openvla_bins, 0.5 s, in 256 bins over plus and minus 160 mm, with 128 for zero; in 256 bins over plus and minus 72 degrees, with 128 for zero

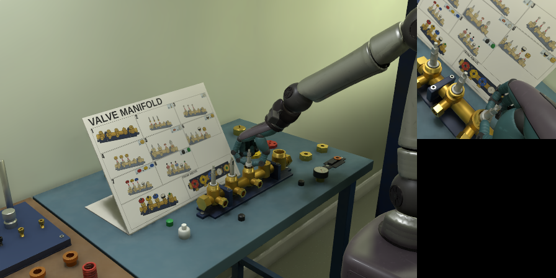R 112 76 1256, -5 96 27, -89 -17 43, 7, tips 18 31 106, 18 61 108, 7 44 66, -10 42 59, -22 41 54. Base. Camera 632, -1 -92 -38

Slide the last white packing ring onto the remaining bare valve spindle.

127 130 129 128 128 128 9 128 128 128 128 128 128 128 128 128 128 128 128 128 128 128 128 128 128
